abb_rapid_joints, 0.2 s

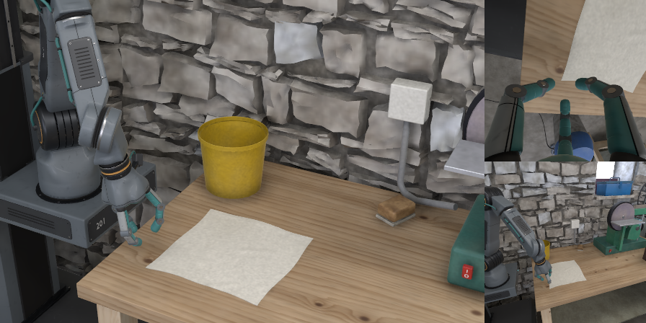R joints 38 15 128 12 45 -53, 386 -174 85, 17 18 -97, 95 -27 12, 38, tips 0 -27 147, 23 13 147, -23 13 146. Torso joints 320. Camera 1180 -1267 969, -40 78 -48, 89 46 0
MoveAbsJ [37.9,14.9,127.6,12.0,44.6,-52.9], vmax, fine, tool0;
g_MoveTo 37.9;
Set_thumb [0.0,-27.2,146.7];
Set_index [23.2,13.5,146.5];
Set_middle [-23.4,13.2,146.3];
Set_torso [319.8];

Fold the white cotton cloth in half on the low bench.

MoveAbsJ [39.2,16.6,127.2,12.5,43.0,-54.1], vmax, fine, tool0;
g_MoveTo 38.4;
Set_thumb [0.0,-27.2,147.1];
Set_index [23.6,13.6,146.6];
Set_middle [-23.7,13.3,146.4];
